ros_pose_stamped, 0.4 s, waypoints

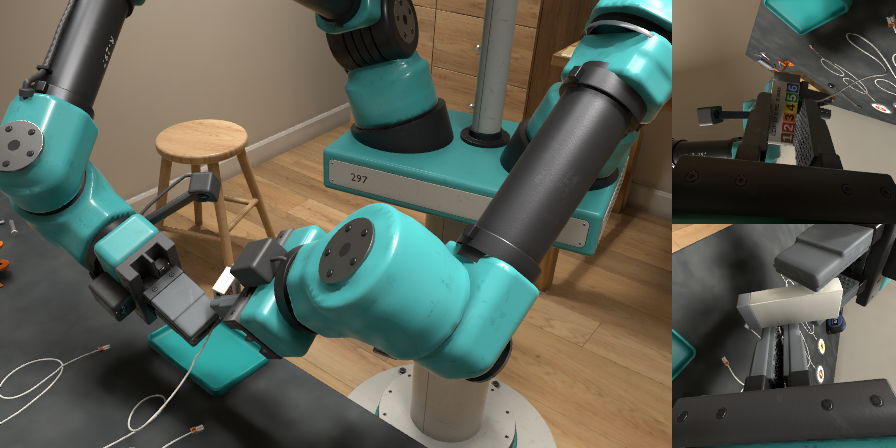R 731 -36 937, 14 93 -33, 37 27 89, 5. L 710 1 963, -22 -82 -53, 93 0 -38, 24. Camera 1086 300 1330, -75 -41 -52, -48 88 0
right_pose: {position: {x: 0.7308, y: -0.0360, z: 0.9371}, orientation: {x: -0.193, y: -0.794, z: -0.574, w: 0.052}}
right_gripper: {position: 0.0047}
left_pose: {position: {x: 0.7097, y: 0.0005, z: 0.9625}, orientation: {x: 0.553, y: 0.678, z: -0.440, w: 0.200}}
left_gripper: {position: 0.0242}

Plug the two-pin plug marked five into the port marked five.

right_pose: {position: {x: 0.7316, y: -0.0358, z: 0.9369}, orientation: {x: -0.193, y: -0.794, z: -0.575, w: 0.052}}
right_gripper: {position: 0.0197}
left_pose: {position: {x: 0.7099, y: 0.0004, z: 0.9624}, orientation: {x: 0.553, y: 0.679, z: -0.440, w: 0.201}}
left_gripper: {position: 0.0000}
